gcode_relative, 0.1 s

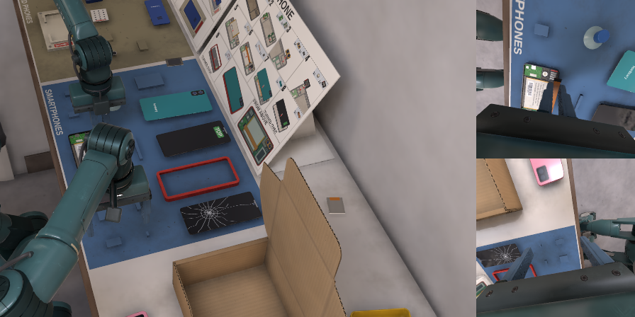R 330 -275 133, -1 -1 -100, -100 0 1, 92. L 367 59 44, -1 0 -100, 100 0 -1, 11. Base. Camera 210 -1015 1151, 28 60 -75, 94 -35 8

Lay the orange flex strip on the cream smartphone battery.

T2 G91 G1 X-11.9 Y-2.9 Z-3.9 A0.0 B0.0 C0.0 S9.1
